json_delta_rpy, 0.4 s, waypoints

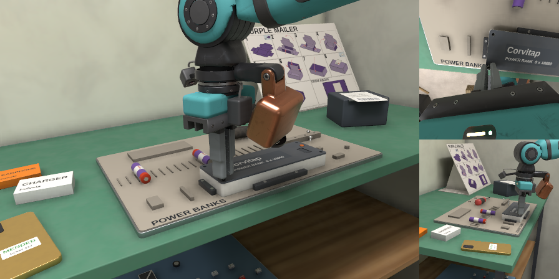R 411 187 906, 0 0 -100, 30 -95 0, 7. Camera 25 431 1106, 82 -47 -32, -51 -86 -5

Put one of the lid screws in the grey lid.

{"arm": {"position": {"x": 0.2, "y": 0.0, "z": -6.0}, "grip": 0.00}}
